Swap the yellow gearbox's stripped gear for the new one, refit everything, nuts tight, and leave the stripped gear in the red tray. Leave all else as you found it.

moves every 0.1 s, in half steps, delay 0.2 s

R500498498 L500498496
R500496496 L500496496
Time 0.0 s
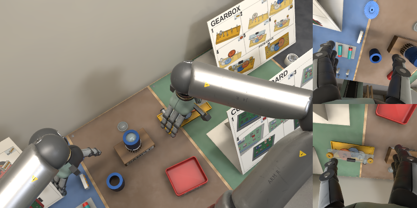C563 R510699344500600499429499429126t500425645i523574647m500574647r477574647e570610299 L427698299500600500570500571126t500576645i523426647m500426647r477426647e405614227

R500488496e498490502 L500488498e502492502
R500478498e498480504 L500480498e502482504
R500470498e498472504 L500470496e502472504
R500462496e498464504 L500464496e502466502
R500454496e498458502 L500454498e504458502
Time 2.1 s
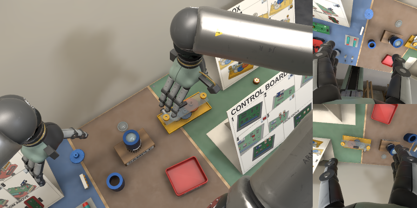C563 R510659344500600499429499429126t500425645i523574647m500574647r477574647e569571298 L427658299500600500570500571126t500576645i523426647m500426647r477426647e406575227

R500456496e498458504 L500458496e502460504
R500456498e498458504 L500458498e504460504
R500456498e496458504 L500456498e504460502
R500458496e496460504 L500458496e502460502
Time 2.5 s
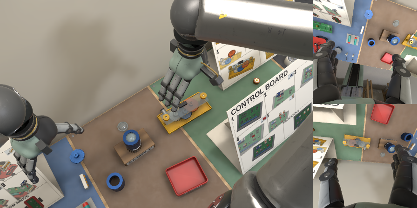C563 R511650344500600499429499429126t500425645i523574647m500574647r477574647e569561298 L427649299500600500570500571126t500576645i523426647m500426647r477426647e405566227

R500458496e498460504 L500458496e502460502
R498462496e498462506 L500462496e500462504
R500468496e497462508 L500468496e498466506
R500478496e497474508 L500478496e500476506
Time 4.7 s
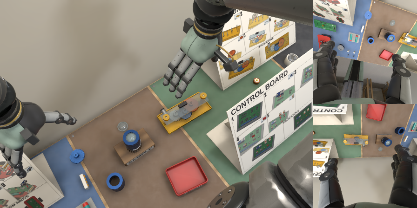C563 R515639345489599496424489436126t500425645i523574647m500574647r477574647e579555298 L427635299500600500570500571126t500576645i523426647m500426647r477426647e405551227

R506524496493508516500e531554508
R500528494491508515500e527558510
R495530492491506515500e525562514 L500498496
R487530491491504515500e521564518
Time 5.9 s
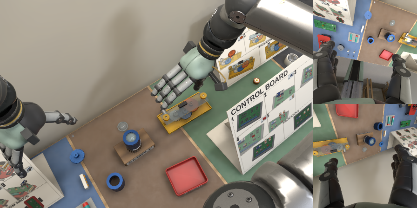C563 R505658341458587477429452449126t500425645i523574647m500574647r477574647e591593308 L427635299500600500570500571126t500576645i523426647m500426647r477426647e405551227

R433512477496484506500e456536549
R435508479498484504500e451530545
R435506479498482502500e447522544
R439504480500482498500e443510544
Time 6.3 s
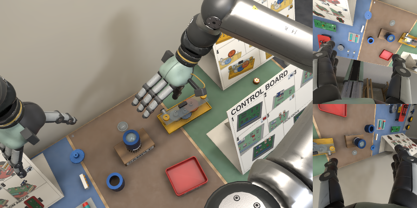C563 R490663337455582466439443445126t500425645i523574647m500574647r477574647e583603317 L427635299500600500570500571126t500576645i523426647m500426647r477426647e405551227

R443500482504482496500e443496542
R451498486508484495500e445490536
R457496491511484493500e442482532
R464496493511484489500e438476532
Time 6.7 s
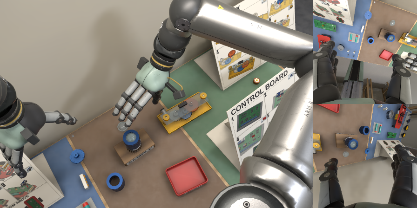C563 R476664333460583460446444437126t500425645i523574647m500574647r477574647e571605326 L427635299500600500570500571126t500576645i523426647m500426647r477426647e405551227

R470494500513486487500e442468528
R475492506517488487500e446460520
R481488511517490487500e451454515
R487486513519492487500e451454511
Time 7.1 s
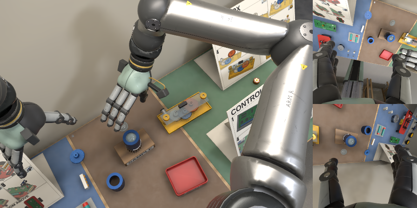C563 R469664332470588462450452428126t500425645i523574647m500574647r477574647e559600333 L427635299500600500570500571126t500576645i523426647m500426647r477426647e405551227

R493484516519492487500e455456507
R497482518519494487500e460454503
R500480522519496487500e464452499
R502478522519496487500e468450496
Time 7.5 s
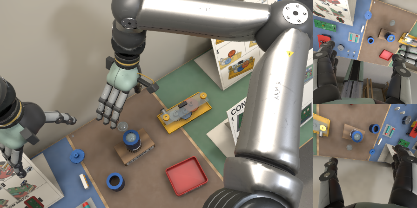C563 R466661336483595474452469418126t500425645i523574647m500574647r477574647e549590335 L427635299500600500570500571126t500576645i523426647m500426647r477426647e405551227

R504478522517498487500e470458496
R506478523515500489500e474462494
R507478521515500491500e480464493
R507478517515500493500e482470493
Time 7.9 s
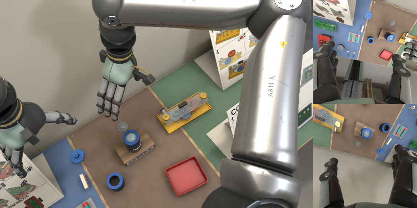C563 R467657342492599487452485414126t500425645i523574647m500574647r477574647e543580334 L427635299500600500570500571126t500576645i523426647m500426647r477426647e405551227

R507482513511500493500e484478495
R507486511508500495500e486480495
R503488508506500496500e490484495
R504492504504500496500e492490497
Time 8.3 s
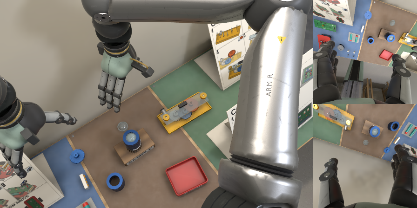C563 R468654347497600496451495413126t500425645i523574647m500574647r477574647e541574332 L427635299500600500570500571126t500576645i523426647m500426647r477426647e405551227

R502494500
hold
hold
hold
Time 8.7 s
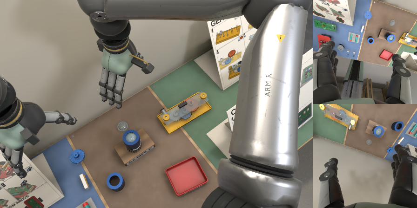C563 R469652349500600500451500413126t500425645i523574647m500574647r477574647e540571331 L427635299500600500570500571126t500576645i523426647m500426647r477426647e405551227

hold
R500496494
R501496492
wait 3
B500498497
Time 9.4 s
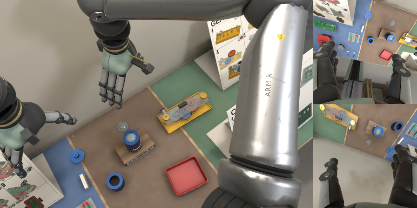C563 R469652349500600500451500413126t500425645i523574647m500574647r477574647e540571331 L427635299500600500570500571126t500576645i523426647m500426647r477426647e405551227

B499491488
B498480475
B496470461
R512502505500500502500 B494460449
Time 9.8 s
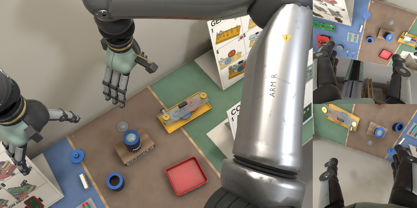C563 R473651350501600500449500414126t500425645i523574647m500574647r477574647e543571332 L430635302501600501572499570126t500576645i523426647m500426647r477426647e407551230

B493453439
B492449433
B492446429
B491445428
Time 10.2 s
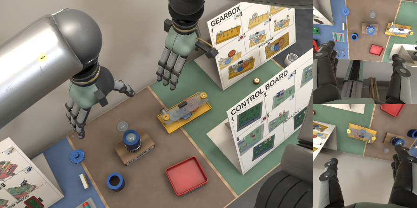C563 R515652363500600500436500423126t500425645i523574647m500574647r477574647e576571333 L465635322500600500582500557126t500576645i523426647m500426647r477426647e426551252

B491448431
B492452437
B494456443
B496466455
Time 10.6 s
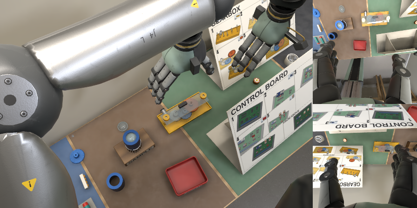C563 R563652368500600500423499437126t500425645i523574647m500574647r477574647e622571325 L506635338500600500591500540126t500576645i523426647m500426647r477426647e458551278

B497475466
B498485480
hold
hold
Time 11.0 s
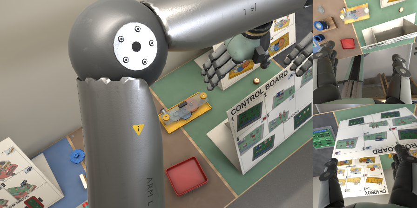C563 R602652366500600500414499449126t500425645i523574647m500574647r477574647e651571316 L541635344500600500597500526126t500576645i523426647m500426647r477426647e482551292

hold
R502498498
hold
hold
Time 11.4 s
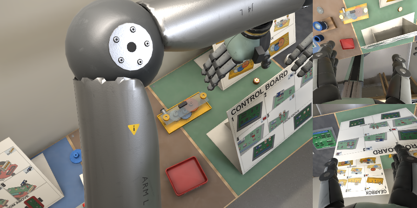C563 R601651365500600500414500449126t500425645i523574647m500574647r477574647e654571315 L540635344500600500597500526126t500576645i523426647m500426647r477426647e484551293

hold
hold
hold
hold
